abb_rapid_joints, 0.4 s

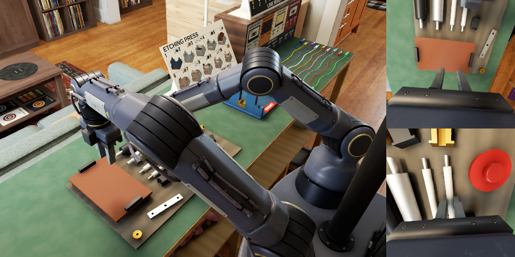R joints -47 68 -32 72 15 56 112, 517 65 22, 0 0 -100, -100 1 0, 15. L joints 8 36 15 71 -30 77 -78, 555 261 177, 0 0 -100, -100 0 0, 29. Torso joints 530. Base. Camera -5 576 773, 48 -60 -64, -77 -63 1
T_ROB_R: MoveAbsJ [-47.3,67.7,-32.3,71.8,15.0,56.0,111.8], vmax, fine, tool0;
T_ROB_R: g_MoveTo 14.9;
T_ROB_L: MoveAbsJ [8.1,35.5,15.1,71.4,-29.6,77.5,-77.9], vmax, fine, tool0;
T_ROB_L: g_MoveTo 29.5;
Set_torso [530.1];
Set_base [0.0,0.0,0.0];

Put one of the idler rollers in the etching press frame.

T_ROB_R: MoveAbsJ [-49.0,63.6,-33.5,70.6,13.9,61.6,112.6], vmax, fine, tool0;
T_ROB_R: g_MoveTo 0.0;
Set_base [0.0,0.2,0.0];
